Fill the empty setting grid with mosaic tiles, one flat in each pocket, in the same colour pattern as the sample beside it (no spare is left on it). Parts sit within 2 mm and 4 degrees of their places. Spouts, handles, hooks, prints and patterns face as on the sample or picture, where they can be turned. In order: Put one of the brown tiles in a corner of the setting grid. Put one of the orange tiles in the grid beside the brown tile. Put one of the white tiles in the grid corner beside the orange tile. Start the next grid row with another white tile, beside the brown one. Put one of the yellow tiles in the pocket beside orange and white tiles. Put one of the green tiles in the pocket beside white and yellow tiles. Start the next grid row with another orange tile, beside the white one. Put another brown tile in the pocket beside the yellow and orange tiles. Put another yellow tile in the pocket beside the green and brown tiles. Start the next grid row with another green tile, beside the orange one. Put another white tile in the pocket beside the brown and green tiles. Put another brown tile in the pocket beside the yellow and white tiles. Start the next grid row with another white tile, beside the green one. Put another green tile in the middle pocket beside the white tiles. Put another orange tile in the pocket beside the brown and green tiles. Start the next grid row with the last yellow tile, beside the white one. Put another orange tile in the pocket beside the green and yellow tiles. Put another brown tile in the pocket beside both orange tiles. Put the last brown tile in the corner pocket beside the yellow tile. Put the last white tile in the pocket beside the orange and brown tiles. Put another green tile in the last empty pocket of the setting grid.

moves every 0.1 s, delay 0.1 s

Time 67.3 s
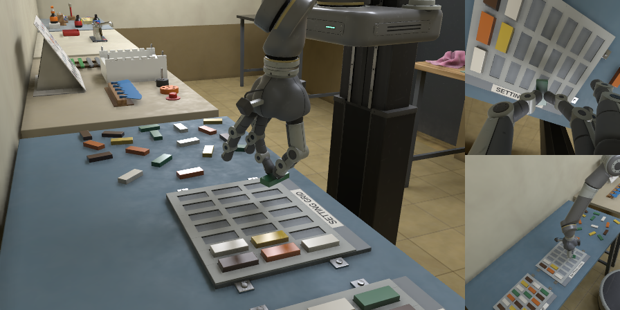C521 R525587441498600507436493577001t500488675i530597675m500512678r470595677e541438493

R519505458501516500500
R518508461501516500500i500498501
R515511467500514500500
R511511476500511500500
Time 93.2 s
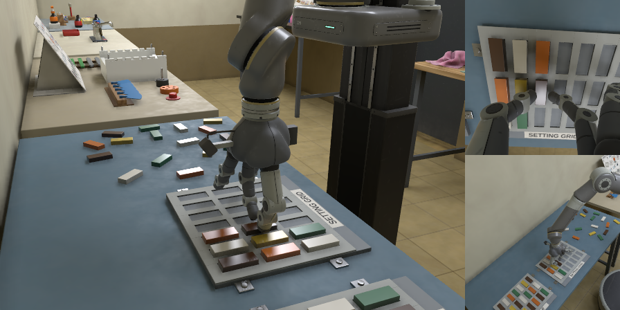C521 R515599423500600500464500593021t500476676i530620661m500521678r470624657e535456484

R500494501500499500500
R499488504500496500500
R497482510500492500500i500501499
R494479520500489500500e490478519
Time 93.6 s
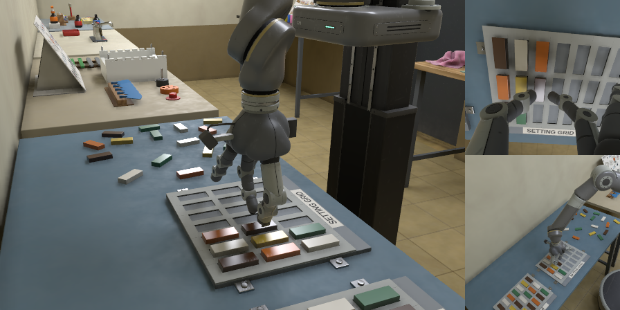C521 R514594425500600500458500591021t500476676i530625657m500521678r470625657e535451487

R491479532500487500500
R488481541500486500500
R488485544501486500500
R488490546501486499500
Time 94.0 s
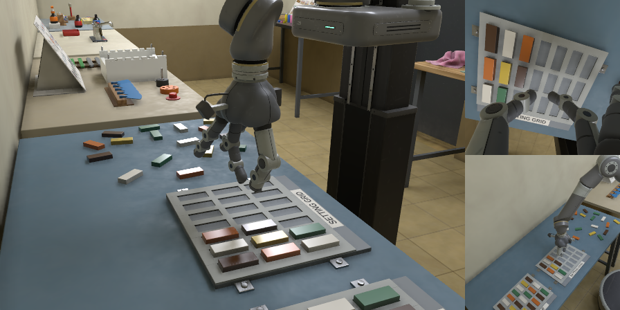C521 R510586441499600500440500580021t500476676i530625657m500521678r470625657e530439499

R487493547501486499500
R486495547501486500500
R487497547501486500500
R487499547501486500500e486488528
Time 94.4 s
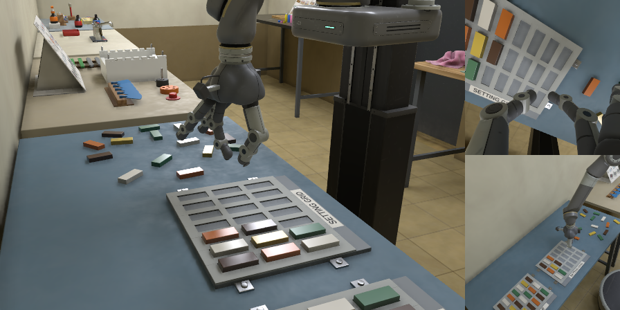C521 R504584460500600500425499567021t500476676i530625657m500521678r470625657e526433508

R486500548500486500500
R486502548500486500500
R487503547501486500500
R488504546501487500500
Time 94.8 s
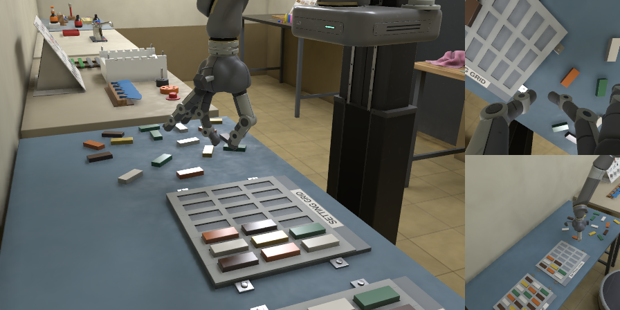C521 R498584481499600500412499548021t500476676i530625657m500521678r470625657e520428520

R487505547501486500500
R487507548501486500500
R487509547500486500500
R488511543500486501500e485504524
